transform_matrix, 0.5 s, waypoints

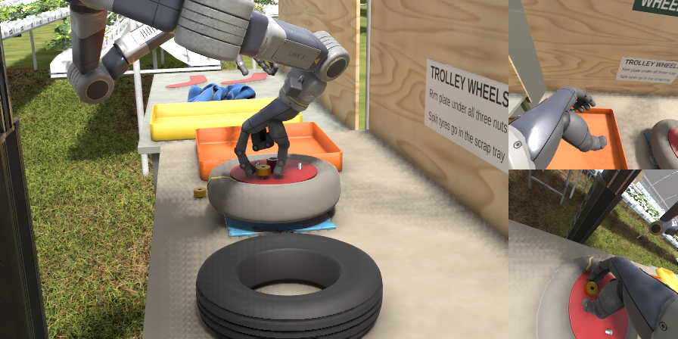R 417 -115 110, 0 0 -100, -90 44 0, 38, tips 15 20 124, 23 74 125, 6 73 125, -10 42 61, -22 40 54. L 463 295 240, 23 -64 -73, -96 -27 -6, 63, tips 15 -8 124, 21 -86 125, 4 -86 125, -12 -87 122, -28 -89 109. Base. Camera 285 -1258 457, 10 95 -29, 99 -11 -3
right matrix: -0.436 -0.900 0.000 0.417 -0.900 0.436 -0.003 -0.115 0.002 -0.002 -1.000 0.110; gripper: 0.038; thumb: 0.015 0.020 0.124; index: 0.023 0.074 0.125; middle: 0.006 0.073 0.125; ring: -0.010 0.042 0.061; little: -0.022 0.040 0.054
left matrix: 0.162 -0.960 0.230 0.463 -0.715 -0.275 -0.643 0.295 0.680 -0.060 -0.731 0.240; gripper: 0.063; thumb: 0.015 -0.008 0.124; index: 0.021 -0.086 0.125; middle: 0.004 -0.086 0.125; ring: -0.012 -0.087 0.122; little: -0.028 -0.089 0.109
base: 0.000 0.000 0.000

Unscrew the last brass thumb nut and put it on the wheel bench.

right matrix: -0.557 -0.831 -0.001 0.416 -0.831 0.557 -0.003 -0.115 0.003 -0.001 -1.000 0.109; gripper: 0.036; thumb: 0.015 0.021 0.124; index: 0.024 0.072 0.125; ring: -0.010 0.040 0.066; little: -0.022 0.039 0.059
left matrix: 0.162 -0.960 0.230 0.463 -0.715 -0.275 -0.642 0.295 0.680 -0.060 -0.731 0.240; gripper: 0.064; thumb: 0.015 -0.007 0.124; little: -0.028 -0.089 0.110
